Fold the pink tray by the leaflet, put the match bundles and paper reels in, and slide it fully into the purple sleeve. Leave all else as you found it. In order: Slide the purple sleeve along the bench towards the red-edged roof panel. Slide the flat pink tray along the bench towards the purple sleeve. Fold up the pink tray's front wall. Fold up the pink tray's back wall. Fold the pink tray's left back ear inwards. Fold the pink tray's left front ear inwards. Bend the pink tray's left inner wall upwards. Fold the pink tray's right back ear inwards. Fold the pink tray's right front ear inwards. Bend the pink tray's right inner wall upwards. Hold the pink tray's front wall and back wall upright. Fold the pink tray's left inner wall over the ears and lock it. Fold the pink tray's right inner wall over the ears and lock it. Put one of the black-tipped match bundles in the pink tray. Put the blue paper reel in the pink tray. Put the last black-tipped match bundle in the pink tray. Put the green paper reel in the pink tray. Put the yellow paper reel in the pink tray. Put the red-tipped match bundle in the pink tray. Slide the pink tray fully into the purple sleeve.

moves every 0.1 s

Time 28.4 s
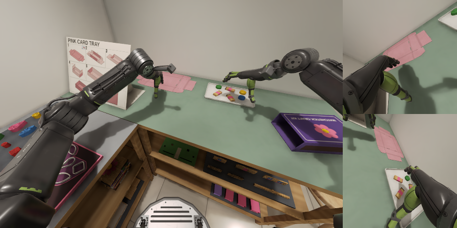C545 R575579365493599508451490587096t515464606i521630607m504631608r487631604l469625583e622553272 L484583380501599513484513402096t515512623i521394624m504394625r487393622l472396602e419564307 E500545

R455499531502489501500e473502540 L497515551503491499500
R455498531502489501500e470501538 L490514551503491499500
R455499531503489501500e465500537 L485514549503491500500e528491506
R455502531503488501500 L484511542503492500500e528488506
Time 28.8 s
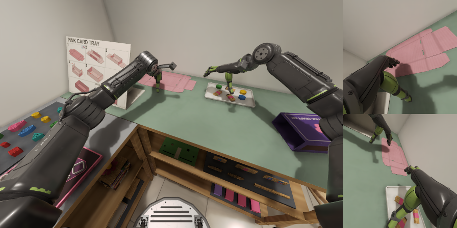C545 R555579379490599509437486576096t515464606i521630607m504631608r487631604l469625583e609553288 L481590402500599515496515401096t515512623i521394624m504394625r487393622l472396602e432562310 E500545

R456506531503488501500 L486508534503494499500e527491504
R458514529502488501500 L491504520
R462522527502489500500 L495501506501498500500
R469526522503490500500
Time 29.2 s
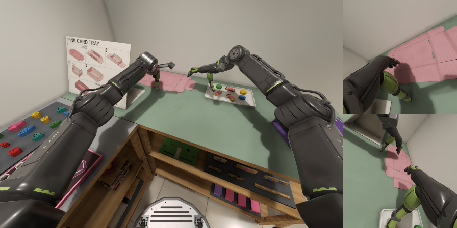C545 R538586392487599509424484563096t515464606i521630607m504631608r487631604l469625583e589556302 L479592409499599517500517401096t515512623i521394624m504394625r487393622l472396602e441559311 E500545

R477524515502492501500 L497498499
R487514508
R495504502501499500500
hold
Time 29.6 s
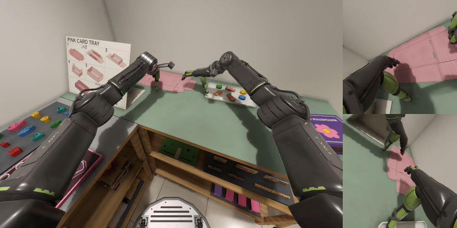C545 R533592395486598510421483559096t515464606i521630607m504631608r487631604l469625583e580558306 L479591409499598517501517402096t515512623i521394624m504394625r487393622l472396602e441559311 E500545

hold
hold
hold
L498499498
R499498499
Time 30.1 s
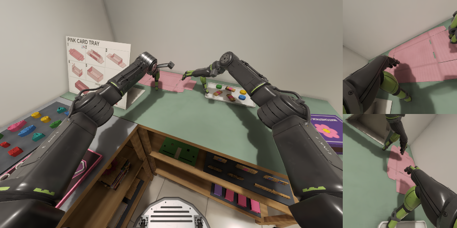C545 R533592395486598510421482559096t515464606i521630607m504631608r487631604l469625583e580558306 L478591409500598517501517402096t515512623i521394624m504394625r487393622l472396602e440559311 E500545

L498499498
hold
R499498498
hold
Lt502499500i500499499
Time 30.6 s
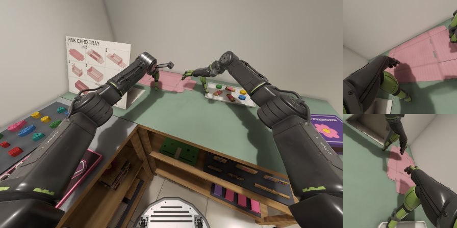C545 R533592395486598510421482559096t515464606i521630607m504631608r487631604l469625583e580558306 L478592409500598517501517402096t515512623i521394624m504394625r487393622l472396602e440559311 E500545

Lt527482502i501494497m500494499r500498500
Lt554452492i503477488m500480496r499489496l498497498
Lt556424473i504470481m500466488r497476488l495493495
Lt525412455i504473480m500466484r496472483l491486489
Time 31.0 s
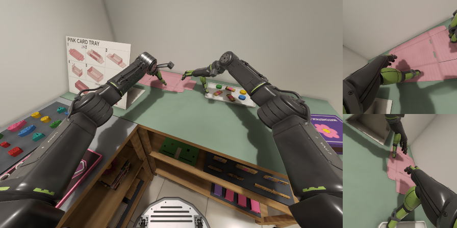C545 R533592395486598510421482559096t515464606i521630607m504631608r487631604l469625583e580558306 L478592409500598517501517402072t576454609i524369610m504366618r486376614l469393601e440559311 E500545

Lt489428458m501478486l490484486
Lt478458474m501490491r498488490
Lt488484489i501497496m500495494r499492492l497496495
Lt493495497i501497496m500495494r499494494l499500499
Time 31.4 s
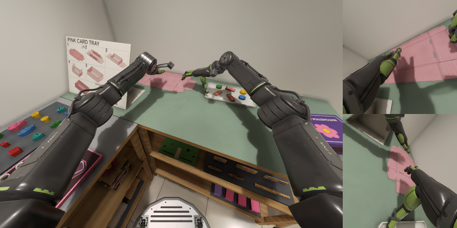C545 R533592395486598510421482559096t515464606i521630607m504631608r487631604l469625583e580558306 L478592409500598517501517402029t560398574i526359601m504350605r483358600l461381590e440559311 E500545

Rt502501501 Lt495498500
Rt526518510i501503498m500503500 Ll499496495
Rt556549508i503508495m500510499r499504499l499499501 Lt498499500
Rt564582491i505511493m500516498r497508498l496499501
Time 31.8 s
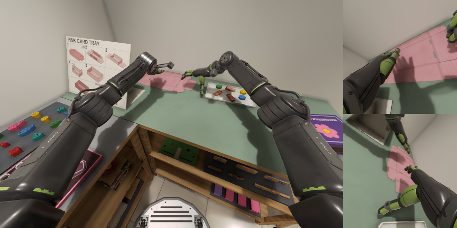C545 R533592395486598510421482559096t542481616i522633605m504635608r487632604l469625583e580558306 L478592409500598517501517402028t555396575i527359600m504347602r482355598l461380589e440559311 E500545

Rt538601468i504507494m501518493r496512494l493499501
Rt490595460i503505495m501509497r496507497l492498501
Rt474559473
Rt475526490m500501500r499502498
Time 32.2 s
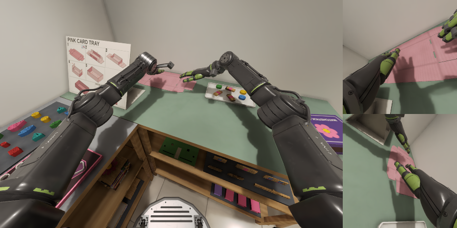C545 R533592395486598510421483559037t570595577i527643598m505651604r483643599l461623585e580558306 L478592409500598517501517402028t555396574i527359600m504347602r482355598l461380589e440559311 E500545

Rt489507499i500501499m500502498l499500500
R499502499t492504499 L499502499
R499510498t495503499 L499510499
R499518498 L500519500500501500500
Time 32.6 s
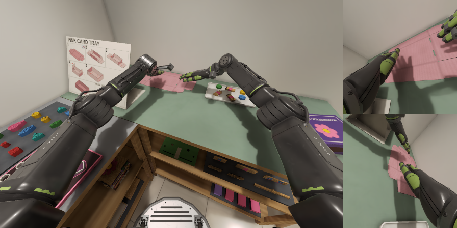C545 R533594395486598510421483559030t557603574i527643597m505653602r482645597l460623585e580560306 L478594409500598517501517402028t555396574i527359600m504347602r482355598l461380589e440561311 E500545

R499525498 L500526501
R499528498 L500528501
R499524498t501500500 L499524500
R499518498 L499518499
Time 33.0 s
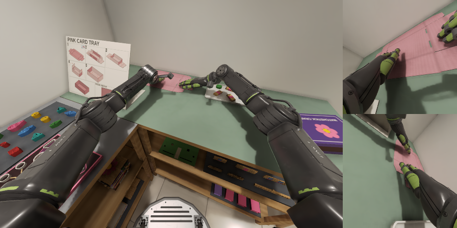C545 R532606395486598510421482559029t557604574i527643597m505653602r482645597l460623585e580566305 L478606410500599517500517401028t555396574i527359600m504347602r482355598l461380589e441566310 E500545

R499515499 L499515498
R500511499t499500500 L499511498i500498497
Rm500499502 L499509498
Rm500499502 Li501499498
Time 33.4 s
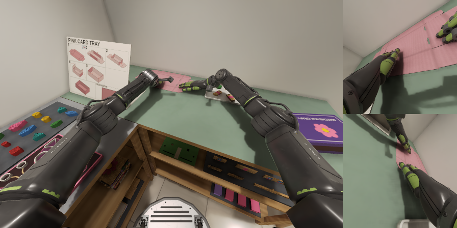C545 R532609396485598511421481559032t557603574i527644596m504656599r482646596l460623585e579569306 L478609411500598520500520402030t555396574i526357597m504345599r482355597l461380589e441569311 E500545

Rm500498503r500499502 Li501499498m500502503
Rt498501500i500499502m500497504 Li501499498
R499504499t500500501 Li501499498m501504505
R499506499t501500500
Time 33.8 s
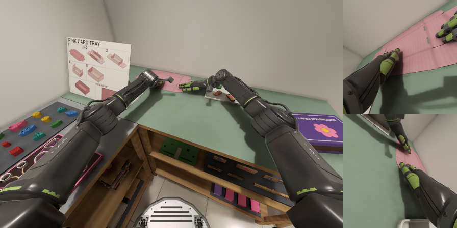C545 R532609396484598512421480558031t555604574i527645596m505656599r482646596l460623585e579569306 L478609411500598520500520402031t555396574i526356597m504344599r482354597l461380589e441569311 E500545

R499507496t501500500i500497503 L499504496496501500500i502499498
R498506487i500496504e515500494 L500504491496502500500i502499497m501505506
R497506478t499500500i500496503m500496505 L502505485497504500500i502499497r501502502
R497505472t501500500i501498502m501495506r501498501 L504504480497504500500i502499496
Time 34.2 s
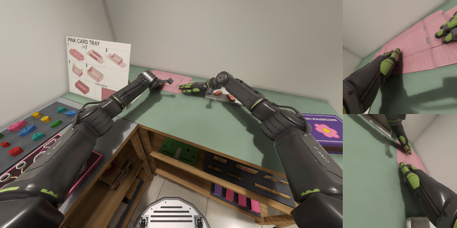C545 R532610390484598513422479559031t556604574i526644596m503656598r481646596l460623585e586569302 L479609407501598521497521402032t555396574i526355596m504344598r482354596l461380588e437570309 E500545

R497505471t499500500i501498502 L505504480497504500500i502499496r501503503e484504497
R496505472i501497503m502495506r502498501 L505503481497506500500i502498495m502507508
R495506472t499500500m502494506r502498501 L505503481497507500500i500500501r501503504
R493506472i501497503m503494507r502499500 L505503482497508500500i499500502m503508509
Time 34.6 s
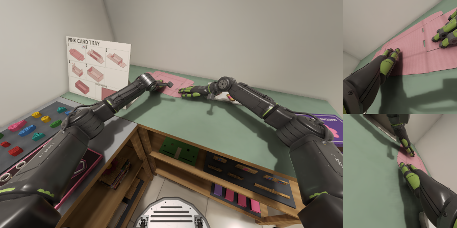C545 R530609379483598513422479559030t555604574i527643597m503655600r481644598l460623585e597571297 L481609400502598520489520403032t555396574i528354592m503344599r482354596l461380588e429572308 E500545

R491507472i500497503m503493507r502499499 L507504482497510500500i499502504m503509510r501503504
R489507473497498497500i500497503m504492508r502500498 L508504482497510500500i499503504m504509510
R487507474r502501497 L508504482497509500500m504510510r501503504
R487507474i500497503r502499498e505496497 L508504481m505510510
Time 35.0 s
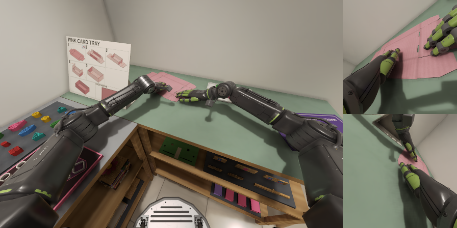C545 R526610369483598513422478559029t555604574i527642597m502654601r483645596l460623585e602571293 L483609394505598520478521405030t555396574i527356597m502346601r482355598l461379588e423575306 E500545

R486507475m506492508r500499501e504495498 L508505481496503501500m505510510r501502502
R485506475i500498503r499498503 L508505481m506509510r502505504
R485507475m507493508r499500502 L508506481r502504504
R487507475i501497504m508493507r499499502 L507506481m506510510r502502502
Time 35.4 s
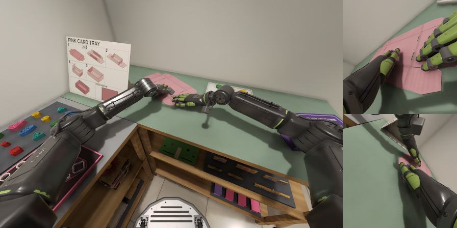C545 R520610360483598513422478559029t555604574i526643597m502654601r483644597l460623585e605570291 L486609387504598520478521405030t555396574i527357597m503346601r482356598l460379588e420576305 E500545

R491507473i501499502m508493508r500500501 L508506481m506510510
R497507472m507491509 L508506480
R503507472 L508506480r501501501
R507507473m506491510r500501500 L507506481m505510510r500501501
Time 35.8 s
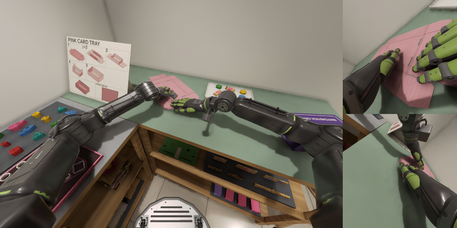C545 R520610350483598513422479559030t555604574i527644597m505654600r482645597l460623585e609570287 L489609380505598520477521405030t555396574i527357597m505346601r484356598l460379588e419578304 E500545

R509507473i500497503 L506506482
R510507473m505490511 L506506482r499501501
R510506473i500497503m504489511r500498502 L506506482m502511511r498501501e499500499
R510506473i500498502m503490511r500497503 L506506481e499499500
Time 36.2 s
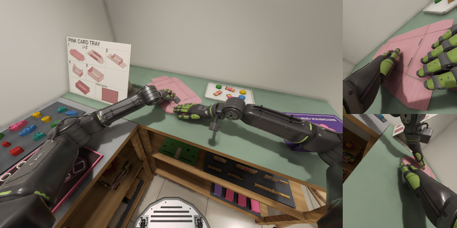C545 R523610341483598513422479559031t555604574i527644596m507655600r482646597l460623585e615570280 L492609374505598520477521405030t555396574i527357597m507346601r484356598l460379588e418579303 E500545

R510507473m502489511r500498502 L506506481l500501501
R510507473m501489512r500499500 L506506482m501511511l500498497
R510507474m501489512 L506506482r499501501
R509507475m501488512r501499501 L505506483m500511511
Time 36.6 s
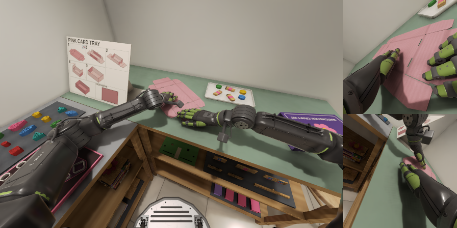C545 R527610331483598513422479559031t555604574i526643597m506656599r482645596l460623585e620569273 L495609367505598520477521405030t555396574i527357597m506346601r483356598l461380589e417580303 E500545

R508507479i501499502m501486514r501498502 L504506486496500501500
R505506487 Lm500511511
Re500497501 Lm499511511
Ri500499501m502486514r500500501 Lr499500501
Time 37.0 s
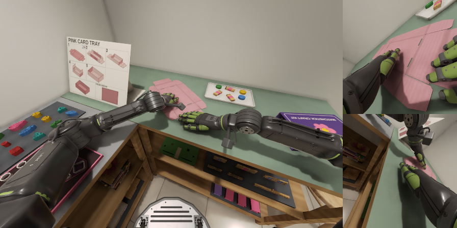C545 R529610326483598513422479559031t555604574i527643597m504655600r482645596l460623585e623568269 L496609364505598520477521405030t555396574i527357597m506346601r482356598l461379588e417580302 E500545

Lm499512512
R501507495i500498501m502485514r501499502 L499506496r499500500
R503507490i500499500m502485515r501498503 L502506491m499512512r499500499
R504507484m503484515 L504506486r500501501
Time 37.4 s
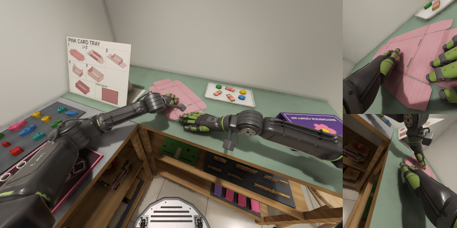C545 R529610324483598513422478559030t555604574i526642598m504655600r482645597l460623585e624567268 L497609362505598521477521405029t555396574i527357597m504346602r481356599l461379588e417581302 E500545

R505508481i501500499r501499502 L505506483496501501500r500499499
R505508480i501500499m503484515r501497504 L505507483r501499498
R505508481i502500498r501495505 L505507484
R504508484i502500498m504484515r501498501 L504506487r502499498
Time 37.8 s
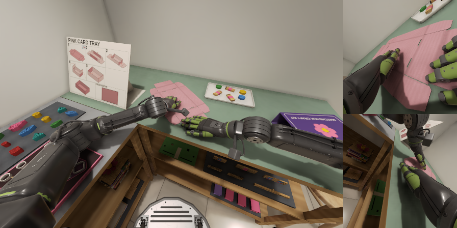C545 R531610318483597514422478559029t555604574i527642599m503654601r482645598l460623585e626566263 L499609356505598521476522405029t555396574i527357597m504347602r481356599l461379588e417582302 E500545

Ri502501497r501496504 L502506492
R501508494i501502495m505483515r501499501 L500507496
Ri501503494r501499501 Lr501498496
Ri501504493m505483516 Lr501498496
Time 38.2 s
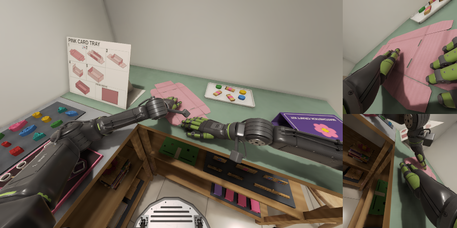C545 R531610317483598514422478559030t555604574i528644596m503654600r482645597l460623585e627566262 L499609355505598521476522405029t555396574i527357597m504347603r482356600l461379588e418582302 E500545

R504507494i499500500 L500507493m501511510r501498495
R513507489i499498504 L503507483495498501500r501497494
R523508483i499498504m505482517 L506507473495495501500m501510510r500497494e508503502
R532508479i500499502m503481517 L510508463495494500500m500510510r499500500
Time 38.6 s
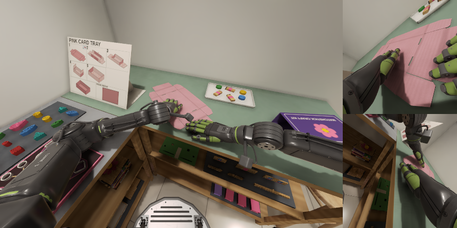C545 R538610312483598514422478558031t555604574i527644596m507655600r483645597l460623585e630563256 L501609348504598521481521404029t555396574i527357597m505347602r483353593l461379588e419583303 E500545

R537508478 L514508459496494500500r499502504l500501501
R498501504500500500500m501480518 L499501503500499500500m499509509l499498497 B500500500
Lr500501502
Rm499484514r499500500 L497504502497500500500m500507506
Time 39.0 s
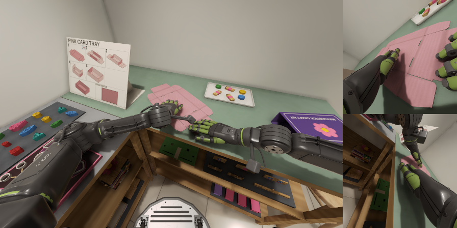C545 R538609312479596517422474557027t555604574i527644596m510648608r483644599l460623585e630561250 L500608347504597523482524405027t555396574i527357597m503352607r482355598l461380588e418583302 E500545

Rm498485512r499501499 Lm501504503
Rm498486511 Lm502503502
Rm497487510 L499500501500500500500m502504504 B500500500
Rm497488510 Lm502502502e499492503
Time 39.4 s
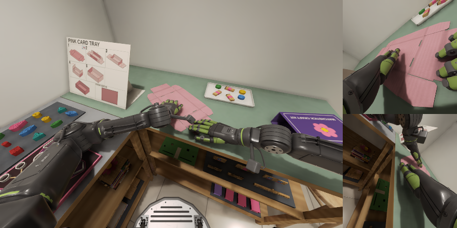C545 R538609312479596517422473557026t555604574i527644597m509647609r482644598l460623585e630561250 L501607347504597524482524405026t555396574i527357597m504353608r482355598l460379588e419583302 E500545

Rm496489509 Lm501500501e498485505
Rm496490508 Lm501500500e497484505
Rm495491508
R501506500m495492507 Lm500498498
